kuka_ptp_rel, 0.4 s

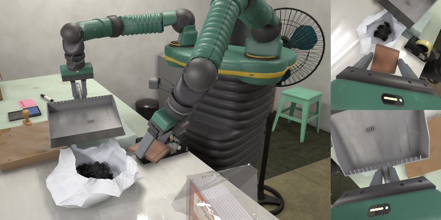R joints 43 93 93 77 82 -100 -31, 573 -276 184, -7 -14 -99, 90 -43 -1, 22. L joints 9 62 -9 65 45 65 60, 628 185 185, 7 -54 -84, -99 -13 0, 85. Torso joints 797. Base. Camera 1095 693 572, -66 -65 -38, -70 72 -1

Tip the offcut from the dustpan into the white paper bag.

R: PTP_REL {A1 -8.52, A2 -7.91, A3 -7.61, A4 -7.14, A5 5.66, A6 -2.37, A7 1.06}
R: GRIP(0.0)
L: PTP_REL {A1 0.21, A2 -0.10, A3 0.36, A4 0.03, A5 -0.35, A6 -0.08, A7 0.15}
L: GRIP(75.2)
